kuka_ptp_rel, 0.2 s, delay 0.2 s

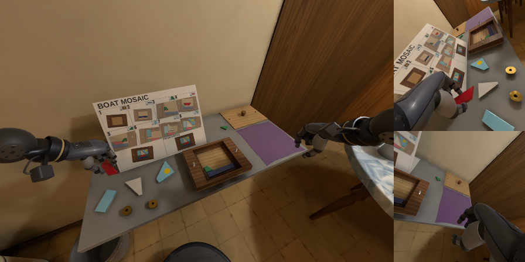R joints 108 94 -93 134 75 -73 42, 416 -359 174, 0 -1 -100, 100 0 0, 15, tips 15 26 124, 15 68 125, 7 44 74, -10 40 66, -21 39 59. L joints 57 97 -57 133 96 -50 -5, 386 307 122, 0 0 -100, -76 64 0, 12, tips 15 -26 124, 15 -62 126, 6 -45 63, -10 -42 56, -22 -42 51. Torso joints 606. Base. Camera 133 0 523, 73 0 -68, -1 -100 0

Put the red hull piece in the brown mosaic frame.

L: PTP_REL {A1 0.07, A2 -0.24, A3 0.15, A4 -0.20, A5 0.03, A6 -0.26, A7 0.03}
L: GRIP(0.0)
SET_base({forward -0.1, left 0.0, turn_left -6.42})
